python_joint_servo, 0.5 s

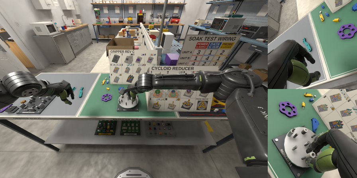R joints 97 24 -101 105 61 -61 64, 495 13 973, -1 0 -100, 89 45 -1, 7, tips 15 35 125, 24 58 125, 6 57 125, -10 43 56, -22 42 51. L joints 88 83 -78 126 66 -75 54, 433 346 1031, 1 0 -100, -99 -13 -1, 12, tips 15 -28 125, 15 -66 126, 6 -44 74, -10 -40 66, -21 -39 60. Torso joints 423. Base. Head 0 41. Camera 107 2 1400, 75 0 -66, 0 -100 0
right.servo_j([1.698, 0.417, -1.761, 1.825, 1.073, -1.062, 1.119])
right.gripper.move(0.007)
right.move_thumb(0.015, 0.035, 0.125)
right.move_index(0.024, 0.058, 0.125)
right.move_middle(0.006, 0.057, 0.125)
right.move_ring(-0.010, 0.043, 0.056)
right.move_little(-0.022, 0.042, 0.051)
left.servo_j([1.530, 1.440, -1.359, 2.198, 1.151, -1.303, 0.934])
left.gripper.move(0.012)
left.move_thumb(0.015, -0.028, 0.125)
left.move_index(0.015, -0.066, 0.126)
left.move_middle(0.006, -0.044, 0.074)
left.move_ring(-0.010, -0.040, 0.066)
left.move_little(-0.021, -0.039, 0.060)
torso.move(0.423)
base.move(0.000, 0.000, 0.000)
head.move(0.001, 0.721)

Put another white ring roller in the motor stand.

right.servo_j([1.688, 0.417, -1.765, 1.827, 1.058, -1.059, 1.127])
right.gripper.move(0.000)
right.move_thumb(0.017, 0.044, 0.122)
right.move_index(0.023, 0.053, 0.124)
right.move_middle(0.006, 0.054, 0.124)
right.move_little(-0.021, 0.042, 0.051)
left.gripper.move(0.011)
left.move_index(0.015, -0.065, 0.126)
left.move_middle(0.006, -0.044, 0.073)
left.move_little(-0.021, -0.039, 0.059)
head.move(0.003, 0.720)
